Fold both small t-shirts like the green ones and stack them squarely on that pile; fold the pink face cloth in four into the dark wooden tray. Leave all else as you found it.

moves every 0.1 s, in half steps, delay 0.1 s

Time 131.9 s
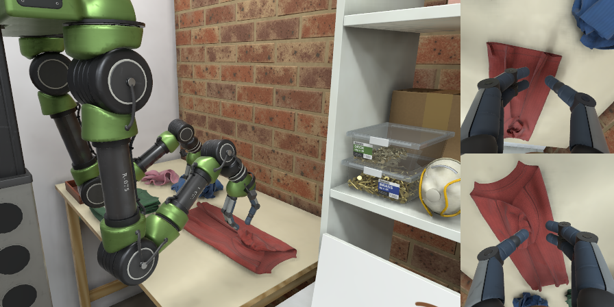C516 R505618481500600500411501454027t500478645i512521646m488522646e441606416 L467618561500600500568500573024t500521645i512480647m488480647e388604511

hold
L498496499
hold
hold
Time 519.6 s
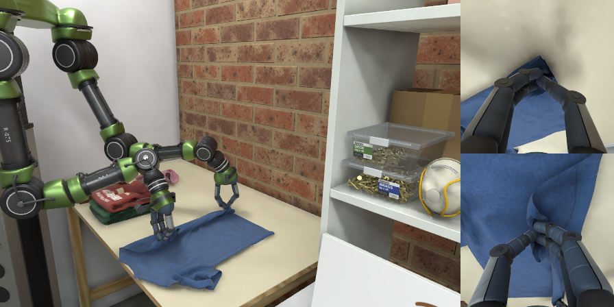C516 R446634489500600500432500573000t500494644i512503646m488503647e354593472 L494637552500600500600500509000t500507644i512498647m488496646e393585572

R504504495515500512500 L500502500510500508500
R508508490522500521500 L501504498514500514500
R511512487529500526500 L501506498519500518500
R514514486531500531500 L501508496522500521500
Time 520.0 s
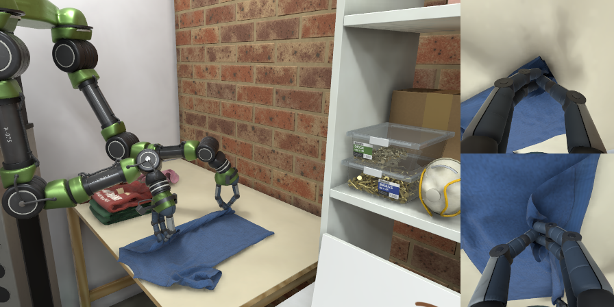C516 R446635488495600506432492573000t500494644i512503646m488503647e356593472 L494638552496600504600503509000t500507644i512498647m488496646e395583571

R514514484535500532500 L501508496524500522500
R514514484535500532500 L501506496524500522500
R512512485533500531500 L501506498522500521500
R509510486528500527500 L501506498521500518500
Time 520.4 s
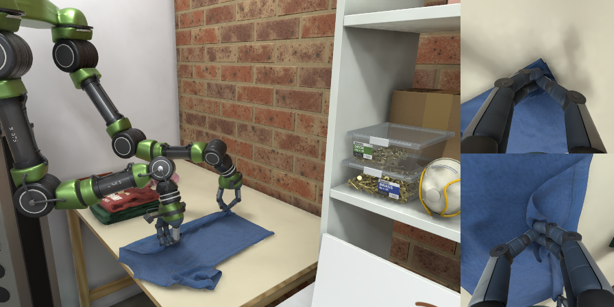C516 R449638486477594525436466569000t500494644i512503646m488503647e365593473 L494639552484597517598514510000t500507644i512498646m488496646e403578567

R508508490524500522500 L499504497518500515500
R505506493516500514500 L498502499
hold
hold
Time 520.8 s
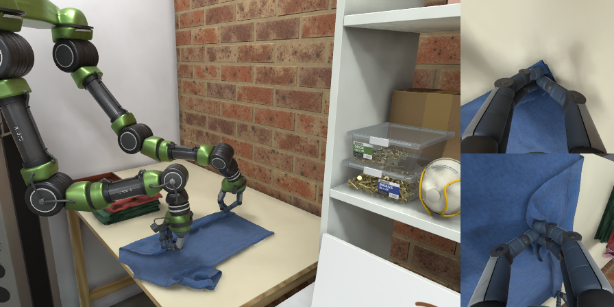C516 R450639485465586538442448563000t500494644i512503646m488503647e373591472 L495640552475593527597522512000t500507644i512498646m488496646e410573563

hold
hold
hold
hold
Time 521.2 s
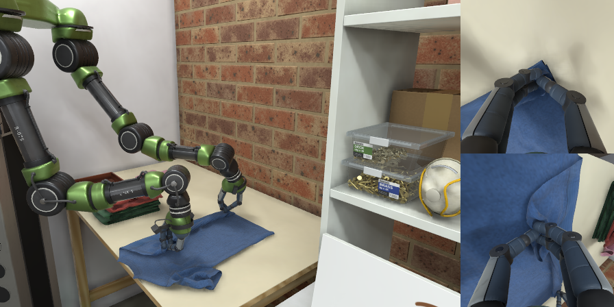C516 R450639485464585539442447562000t500494644i512503646m488503647e374591472 L494640552475593527597523512000t500507644i512498646m488496646e410573563

R501498496
R505498491
R509498488
R510498489
hold
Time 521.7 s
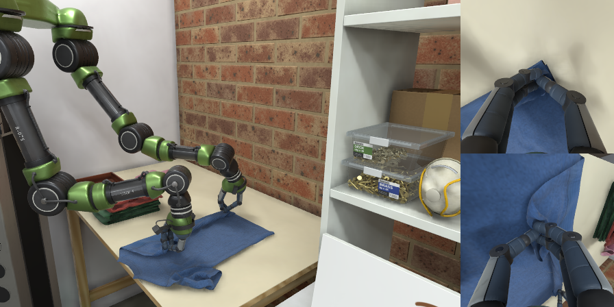C516 R451639483464585539442447562000t500494644i512503646m488503647e375591472 L494640552475593527597522512000t500507644i512498646m488496646e410573563

hold
hold
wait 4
R501498498497500497500t500528482i500479488m500476486 L498498499t500472482i500523487m500522487
R501498498495500496500t500516490i500490493m500488492 L501498498498500499500t500483490i500511493m500512493
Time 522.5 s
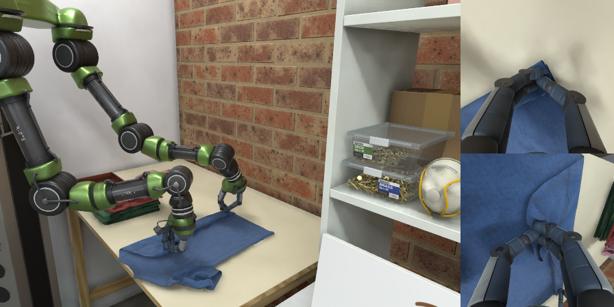C516 R452639482464585539442447562000t500494644i512503646m488503647e376591472 L494640552475593527597523512000t500507644i512498646m488496646e410573563

R501498496492500493500t500497498i500506499m500506498 L501498496497500497500t500501498i500493498m500495498
R501498496492500493500t500486501i500516501m500516500 L501498496495500496500t500512501i500483500m500485500
R501498496491500490500t500484502i500517502m500517501 L501496496495500496500t500515502i500482501m500484501
R501498498491500490500t500486503i500514502m500515502 L501496496495500496500
